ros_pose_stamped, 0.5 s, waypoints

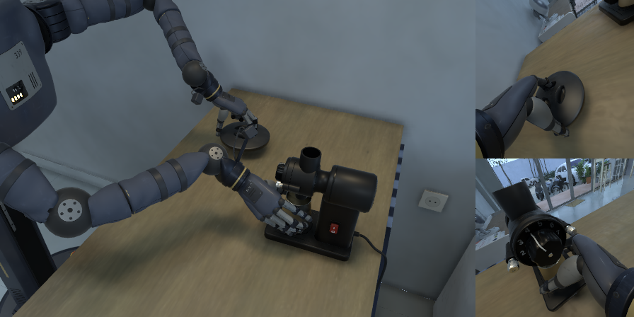R 764 -41 80, 69 40 -61, 51 -86 2, 90, tips 14 -7 125, 20 96 127, 4 100 125, -12 100 122, -28 99 105. L 570 278 48, 8 1 -100, -99 -9 -8, 88, tips 13 8 124, 23 -94 126, 5 -96 126, -10 -42 56, -22 -42 51. Base. Camera 730 -697 717, -12 78 -61, 99 17 1
right_pose: {position: {x: 0.7636, y: -0.0412, z: 0.0801}, orientation: {x: -0.862, y: -0.243, z: -0.431, w: 0.108}}
right_gripper: {position: 0.0898}
right_thumb: {thumb_x: 0.0145, thumb_y: -0.0068, thumb_z: 0.1245}
right_index: {index_x: 0.0204, index_y: 0.0955, index_z: 0.1271}
right_middle: {middle_x: 0.0036, middle_y: 0.1005, middle_z: 0.1251}
right_ring: {ring_x: -0.0122, ring_y: 0.1003, ring_z: 0.1218}
right_little: {little_x: -0.0275, little_y: 0.0992, little_z: 0.1051}
left_pose: {position: {x: 0.5700, y: 0.2776, z: 0.0478}, orientation: {x: -0.739, y: 0.672, z: -0.028, w: 0.030}}
left_gripper: {position: 0.0883}
left_thumb: {thumb_x: 0.0129, thumb_y: 0.0079, thumb_z: 0.1240}
left_index: {index_x: 0.0229, index_y: -0.0943, index_z: 0.1255}
left_middle: {middle_x: 0.0052, middle_y: -0.0964, middle_z: 0.1258}
left_ring: {ring_x: -0.0102, ring_y: -0.0424, ring_z: 0.0561}
left_little: {little_x: -0.0218, little_y: -0.0418, little_z: 0.0512}
base: {forward: 0.0000, left: 0.0000, turn_left: 0.000}

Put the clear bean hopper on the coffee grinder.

right_pose: {position: {x: 0.7171, y: -0.0698, z: 0.0809}, orientation: {x: -0.862, y: -0.243, z: -0.431, w: 0.108}}
right_gripper: {position: 0.0901}
right_thumb: {thumb_x: 0.0146, thumb_y: -0.0067, thumb_z: 0.1246}
right_index: {index_x: 0.0206, index_y: 0.0999, index_z: 0.1257}
right_middle: {middle_x: 0.0037, middle_y: 0.1009, middle_z: 0.1258}
right_ring: {ring_x: -0.0121, ring_y: 0.1005, ring_z: 0.1218}
right_little: {little_x: -0.0277, little_y: 0.1006, little_z: 0.1048}
left_pose: {position: {x: 0.5697, y: 0.2772, z: 0.0479}, orientation: {x: -0.739, y: 0.672, z: -0.028, w: 0.030}}
left_gripper: {position: 0.0735}
left_thumb: {thumb_x: 0.0129, thumb_y: -0.0130, thumb_z: 0.1271}
left_index: {index_x: 0.0242, index_y: -0.0816, index_z: 0.1265}
left_middle: {middle_x: 0.0038, middle_y: -0.0883, middle_z: 0.1258}
left_ring: {ring_x: -0.0106, ring_y: -0.0420, ring_z: 0.0565}
left_little: {little_x: -0.0212, little_y: -0.0414, little_z: 0.0516}
base: {forward: 0.0001, left: 0.0000, turn_left: 0.001}
